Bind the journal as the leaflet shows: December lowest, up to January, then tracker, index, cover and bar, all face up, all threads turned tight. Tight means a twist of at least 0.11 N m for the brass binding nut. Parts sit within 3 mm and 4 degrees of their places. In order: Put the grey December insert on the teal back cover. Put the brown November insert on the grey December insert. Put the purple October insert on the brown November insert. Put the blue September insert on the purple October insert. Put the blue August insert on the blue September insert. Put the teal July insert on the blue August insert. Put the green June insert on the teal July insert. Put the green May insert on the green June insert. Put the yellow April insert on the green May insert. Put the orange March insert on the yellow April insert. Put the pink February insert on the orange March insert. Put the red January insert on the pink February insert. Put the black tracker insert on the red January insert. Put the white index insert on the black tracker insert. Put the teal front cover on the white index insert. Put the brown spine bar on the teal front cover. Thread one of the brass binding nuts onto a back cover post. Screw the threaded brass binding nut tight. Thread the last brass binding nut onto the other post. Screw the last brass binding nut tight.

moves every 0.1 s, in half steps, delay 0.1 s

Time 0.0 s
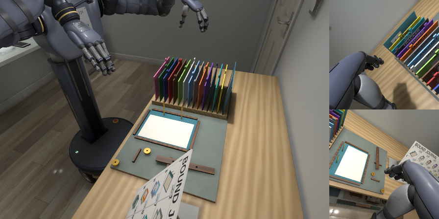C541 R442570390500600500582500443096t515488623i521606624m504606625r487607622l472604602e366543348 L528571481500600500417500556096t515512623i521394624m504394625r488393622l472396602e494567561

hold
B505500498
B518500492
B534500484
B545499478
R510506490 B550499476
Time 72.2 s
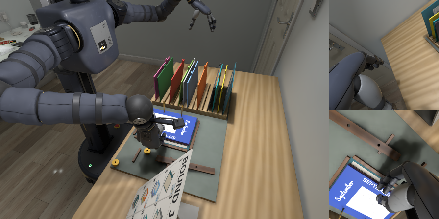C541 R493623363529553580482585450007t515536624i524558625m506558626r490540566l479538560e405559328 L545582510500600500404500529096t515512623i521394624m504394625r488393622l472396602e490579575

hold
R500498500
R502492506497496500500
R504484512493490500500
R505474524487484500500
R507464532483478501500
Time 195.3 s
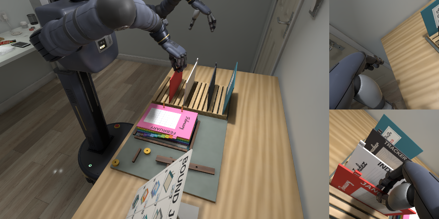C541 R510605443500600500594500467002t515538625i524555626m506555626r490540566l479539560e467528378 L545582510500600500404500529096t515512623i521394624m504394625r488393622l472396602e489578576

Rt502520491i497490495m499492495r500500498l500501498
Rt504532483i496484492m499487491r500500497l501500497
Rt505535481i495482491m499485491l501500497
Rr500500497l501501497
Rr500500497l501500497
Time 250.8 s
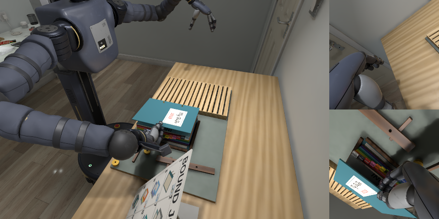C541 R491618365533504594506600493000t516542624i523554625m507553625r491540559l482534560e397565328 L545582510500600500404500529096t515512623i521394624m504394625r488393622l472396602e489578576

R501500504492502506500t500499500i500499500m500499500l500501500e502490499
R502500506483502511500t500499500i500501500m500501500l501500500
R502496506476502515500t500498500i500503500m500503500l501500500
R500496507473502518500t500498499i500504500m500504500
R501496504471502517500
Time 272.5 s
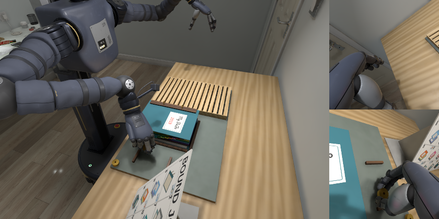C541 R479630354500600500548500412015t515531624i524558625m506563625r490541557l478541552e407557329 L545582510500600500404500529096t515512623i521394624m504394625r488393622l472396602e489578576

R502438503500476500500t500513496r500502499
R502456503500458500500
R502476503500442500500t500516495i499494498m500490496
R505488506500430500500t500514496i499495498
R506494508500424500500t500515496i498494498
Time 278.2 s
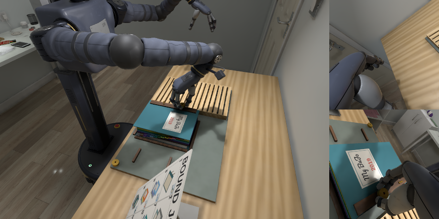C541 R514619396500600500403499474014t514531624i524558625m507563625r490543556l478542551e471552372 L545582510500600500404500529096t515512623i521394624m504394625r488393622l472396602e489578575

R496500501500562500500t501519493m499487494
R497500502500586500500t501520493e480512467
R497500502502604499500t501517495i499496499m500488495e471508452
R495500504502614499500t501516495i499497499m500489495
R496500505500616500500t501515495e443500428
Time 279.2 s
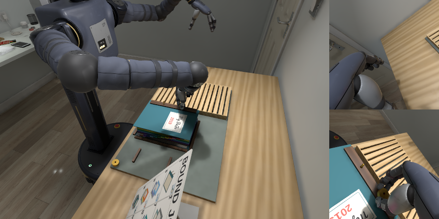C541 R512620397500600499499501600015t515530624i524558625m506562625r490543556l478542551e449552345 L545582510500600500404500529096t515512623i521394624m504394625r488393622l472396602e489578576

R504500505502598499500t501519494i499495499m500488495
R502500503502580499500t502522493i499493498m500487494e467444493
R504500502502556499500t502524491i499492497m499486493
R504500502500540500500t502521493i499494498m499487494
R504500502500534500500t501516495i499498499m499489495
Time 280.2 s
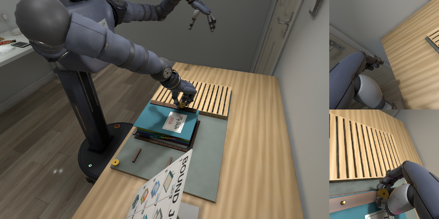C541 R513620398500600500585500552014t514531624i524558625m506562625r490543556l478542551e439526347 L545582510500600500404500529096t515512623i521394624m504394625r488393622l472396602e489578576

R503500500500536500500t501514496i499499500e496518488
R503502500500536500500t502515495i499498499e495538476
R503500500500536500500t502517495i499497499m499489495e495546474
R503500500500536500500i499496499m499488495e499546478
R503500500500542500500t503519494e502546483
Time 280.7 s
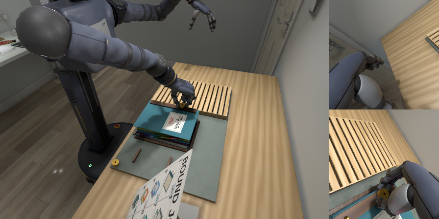C541 R513620398500600500597500523015t514531624i524558625m506562625r490543556l478542551e439530345 L545582510500600500404500529096t515512623i521394624m504394625r488393622l472396602e489578576

R504500499500566500500e521550494
R504502499500590500500t502518494
R506502498500606500500
R505500496498614501500t501516495m500489495e581500564
R505500496498616501500
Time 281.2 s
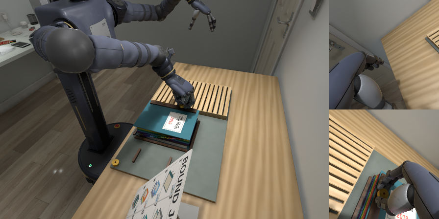C541 R514620398500600501587500450014t515531624i523558626m506562625r490543556l478542551e447540347 L545582510500600500404500529096t515512623i521394624m504394625r488393622l472396602e489578576

R504502495498616501500e574506574
R501502494500616500500e564502574
R499500496500618500500t502515495i500498499m499490496
R499502496500618503500e544522555
R499502496500614503500t502516495e536508553
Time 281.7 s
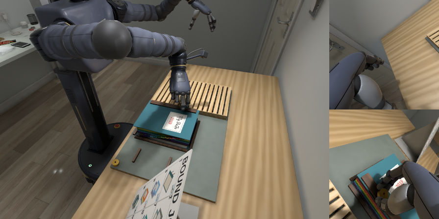C541 R514620397501600500497500400015t515531624i524558626m506562625r490543556l478542551e465542364 L545582510500600500404500529096t515512623i521394624m504394625r488393622l472396602e489578576

R498500497501576502500t501518494i499496498m500489495
R499500498500532500500t501520493i499494498m500487494
Rt501519494m500487495
Rt501516495i499497499m500489495
Rt501513496m500491496
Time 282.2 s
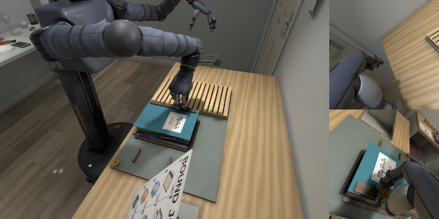C541 R514620396500600500453500412014t515531624i524557625m506562625r490543556l478542551e470544371 L545582510500600500404500529096t515512623i521394624m504394625r488393622l472396602e489578576

R500500500500496500500t500506499i500499500m500496499
R500500500500494500500t500499500i501500500m499500500
R500500500500484500500t500498500i500501500m500502500e496490498
R501500502500468500500t500497500i500503500m500503500
R501500502500438500500t500497500i500504500m500504500
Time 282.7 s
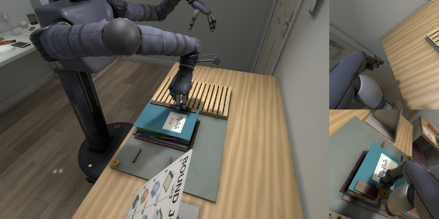C541 R514620396500600500461500408018t515528624i525559625m506564625r490543556l478542551e469543371 L545582510500600500404500529096t515512623i521394624m504394625r488393622l472396602e489578576

R500500503500408500500t500497500e473474468
R498500504500394500500t500499500i500504500r500500501l500500501e463468458
R498500504500390500500i499505500r500498504l500498504
R498500504502390499500r500499503l500499503e444478440
R498500501500390500500r500498506l501498505
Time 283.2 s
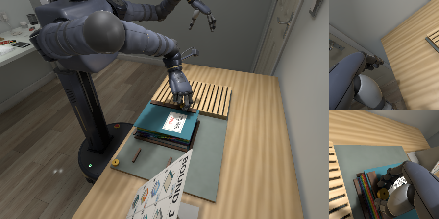C541 R514620397500600500547500412026t515526624i524566625m506568625r490542558l478541553e462537362 L545582510500600500404500529096t515512623i521394624m504394625r488393622l472396602e489578576

R497498502500390500500i500501500l500500503
R497500502500390500500i500501500r500500504l500500503e421524422
R497500500502396499500r500500502l500500502
R498500497502404499500r500500502
R498500497501416502500r500500502e452490474
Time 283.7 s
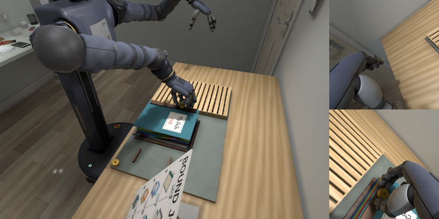C541 R513620398500600500600500492027t515526624i524568625m506568625r490541564l478540558e443538344 L545582510500600500404500529096t515512623i521394624m504394625r488393622l472396602e489578576

R499498498501432502500r500500502l501500501
R502498499502444499500
R502500499502448499500
R500500497500448500500l500499501e493528488
R500500497499446498500e490562477
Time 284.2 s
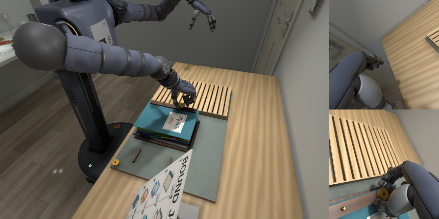C541 R513620398500600500587500549027t515526624i524568625m506568625r490541566l479540559e436536341 L545582510500600500404500529096t515512623i521394624m504394625r488393622l472396602e489578576

R499502496500444500500e493578478
R499500498500442500500e498580484
R497500500500436500500e508580494
R499500498500422500500
R499500498500408500500
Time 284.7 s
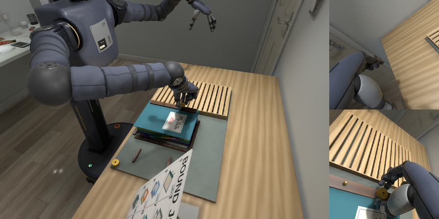C541 R513620397500600500549501587027t515526624i524568625m506568625r490541566l479539560e435555337 L545582510500600500404500529096t515512623i521394624m504394625r488393622l472396602e489578576

R502500499502398499500
R502502499500392500500
R502500499500388500500e585512566
R500500500499388498500e582494571
R502500499497388500500e575482576
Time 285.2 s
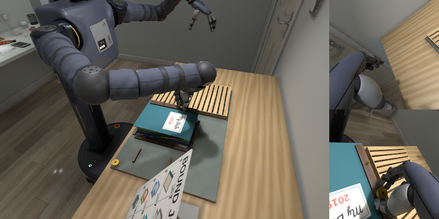C541 R513620397500600501455499589027t515526624i524568625m506568625r490541566l479539560e453564348 L545582510500600500404500529096t515512623i521394624m504394625r488393622l472396602e489578576

R502500499497388500500
R502500499497388500500e555488569
R502498499496388498500e546468563
R503498498496390498500e533458553
R502498499496396498500e520452540
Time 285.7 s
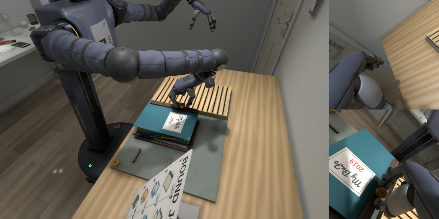C541 R513620397500600501400500508027t515526624i524568625m506568625r490541566l479539560e468559366 L545582510500600500404500529096t515512623i521394624m504394625r488393622l472396602e489578575

R502498499497434500500
R500500497
hold
R500500497500500500500
R500500500
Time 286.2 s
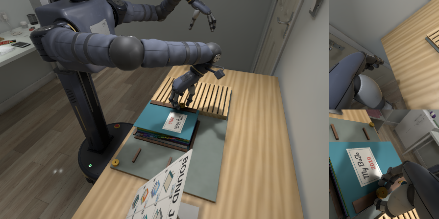C541 R514620396500600500405500469027t515526624i524568625m506568625r490541566l479539560e471553371 L545582510500600500404500529096t515512623i521394624m504394625r488393622l472396602e489578575

hold
Rt500504500i500496500m500496500
Ri500495500m500495500
R500500500499502498500t500504500i500495500m500495500
R498500501499506498500t500504500i500495500m500496500
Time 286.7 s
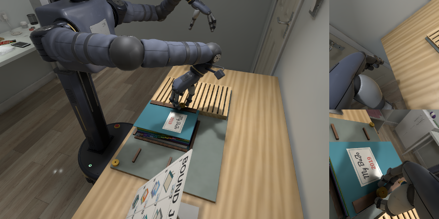C541 R514620397500600500405500469021t515528624i524565625m506565625r490541566l479539560e471553371 L545582510500600500404500529096t515512623i521394624m504394625r488393622l472396602e489578575

R498500501500510500500t500506498i499497499m500497498r500500499
R500500500500520500500t502519494i498491497m500490496r500500497l501501498
R500500500500538500500t502524491i498490496m500489494e498506494
R498500501500568500500m499488495r500500497l501500497
R498500501500594500500t502524491i498488496m499487494r500500497l500500497e480510467
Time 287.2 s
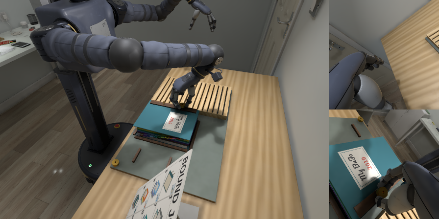C541 R514620397500600499400500492016t515531624i523562625m507563625r490541564l479539558e471554370 L545582510500600500404500529096t515512623i521394624m504394625r488393622l472396602e489578575

R498500501502608499500m499487495
R498498501502610499500t502527489i498487495m500486494r500500497l500500498e458502439
R498500501502610499500t502523491i499489496m500488495r500500497l501501498
R500500503500610500500t502522492i499490497l501501498e434498427
R500500503500610500500i498491497r500501497l500501498
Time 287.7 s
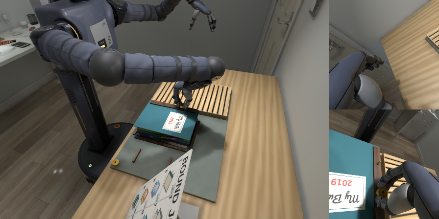C541 R513620396500600499431501573015t515531624i524561625m507563625r491540560l479540554e461556357 L545582509500600500404500529096t515512623i521394624m504394625r488393622l472396602e489578575

R498500501502610499500t502521493m499489496l500500498e421484432
R500500503502610499500t501520493i498492497m499490496r499501498l500501498
R501500502502608499500t501519494r499501499e428468454
R501500502502596499500t502521492m499489495l500501499
R501500502500584497500t503524491i498491497m499488495r500501499
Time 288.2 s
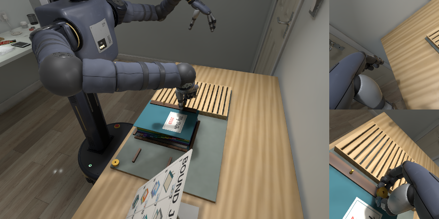C541 R513620397500600499534501594016t515531624i524561625m506563625r490542557l479541551e442551341 L545582510500600500404500529096t515512623i521394624m504394625r488393622l472396602e489578576

R502500503499574498500t503526490i498489496m499487494r500501499e480436503
R504500502500560500500t503528489i498488496m500486494
R504500502502548499500t503529488e507432525
R503500500502544499500
R503500500500542500500t503528489i498489496e513446530
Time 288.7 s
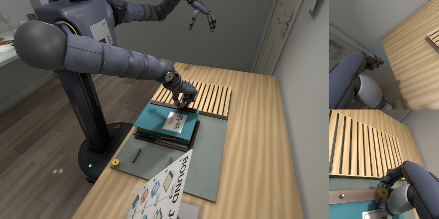C541 R513620397501600499580500560015t515531624i523560625m506562625r490543556l478542551e437536341 L545582510500600500404500529096t515512623i521394624m504394625r488393622l472396602e489578576

R501500502500542503500t503525490i499490496m499487494e507482512
R501500502501550502500t503522492i499492497m499489495r500501500e499524488
R501502502500562500500t504523492m499488495e498556474
R503500500499568498500t504522492e506568478
R503500500499578498500e521562491
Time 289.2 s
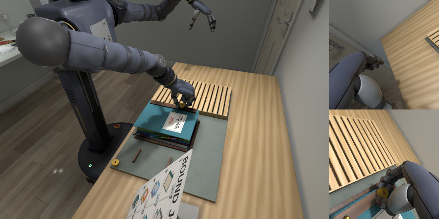C541 R513620397500600500598500518015t514531624i524560625m506563625r490543556l478542551e438534342 L545582509500600500404500529096t515512623i521394624m504394625r488393622l472396602e489578576

R503500500500596500500
R504500499500608500500
R502500499500612500500t504523491i498491497m500487494e580506559
R502500499500612500500t504524491
R502500499498612501500e576504573
